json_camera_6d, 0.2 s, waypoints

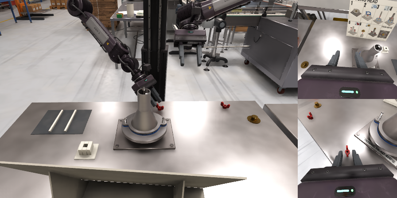R 35 13 868, 58 81 -1, -61 43 -66, 30. L 148 -130 672, -1 96 -29, -100 -1 0, 48. Base. Camera 1296, 0 -84 -54
{"right": {"position": [0.035, 0.013, 0.868], "rotation": [0.538, -0.389, -0.748, -0.612, 0.429, -0.664], "gripper": 0.030}, "left": {"position": [0.148, -0.130, 0.672], "rotation": [-0.001, -0.290, -0.957, -1.000, -0.010, 0.004], "gripper": 0.048}, "base": [0.000, 0.000, 0.000]}

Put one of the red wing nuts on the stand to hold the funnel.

{"right": {"position": [0.048, 0.031, 0.868], "rotation": [0.539, -0.388, -0.748, -0.613, 0.428, -0.664], "gripper": 0.030}, "left": {"position": [0.205, -0.110, 0.731], "rotation": [0.184, -0.296, -0.937, -0.962, 0.144, -0.234], "gripper": 0.030}, "base": [-0.001, 0.001, 0.000]}
